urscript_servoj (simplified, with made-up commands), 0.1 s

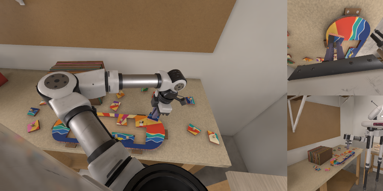R joints -76 102 92 129 84 98 4, 572 129 91, -15 25 -96, -83 -56 -2, 10. Torso joints 683. Base. Head 25 47. Camera 242 34 594, 62 29 -73, 42 -91 0
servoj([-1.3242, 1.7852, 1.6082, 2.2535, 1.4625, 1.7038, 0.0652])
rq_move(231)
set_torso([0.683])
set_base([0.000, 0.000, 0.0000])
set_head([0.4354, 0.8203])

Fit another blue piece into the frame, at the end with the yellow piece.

servoj([-1.4962, 1.7942, 1.5955, 2.4078, 1.4212, 1.6890, -0.0814])
rq_move(254)
